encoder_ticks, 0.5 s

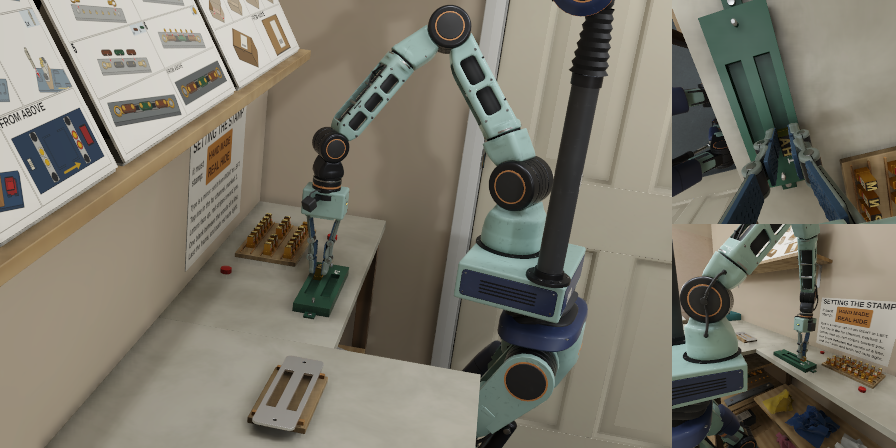R joints 14 33 37 120 -31 38 121, 426 119 870, -1 0 -100, 97 22 0, 15. Torso joints 346. Base. Camera -293 1864 1665, 34 -87 -35, -91 -40 10
2212,2419,2469,3410,1690,2478,3425,15,346,0,0,2048

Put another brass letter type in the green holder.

2213,2419,2469,3410,1690,2479,3425,30,346,0,0,2048
